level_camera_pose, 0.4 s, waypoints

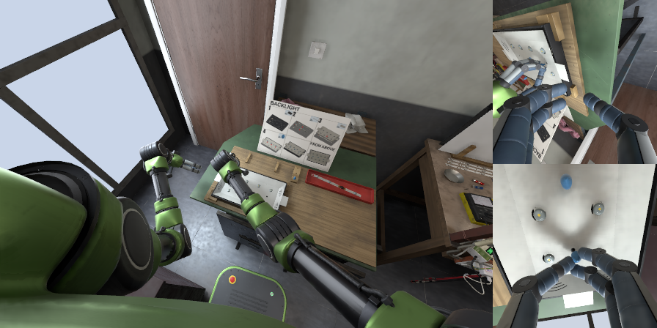R -70 809 466, -4 100 -8, -37 -9 -92, 0, tips 0 -8 144, 12 12 147, -12 0 143. L -245 752 503, 69 72 10, -64 54 54, 22, tips 0 20 145, 12 -19 147, -12 -19 147. Base. Camera 1710, 0 82 58, 100 0 0
R482702367496600492463491408000t500500500i500500500m500500500 L439688376569572510436554554022t500500500i500500500m500500500 B500500500

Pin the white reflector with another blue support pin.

R483705367496599490463489408000t500510495i500481491m500497499
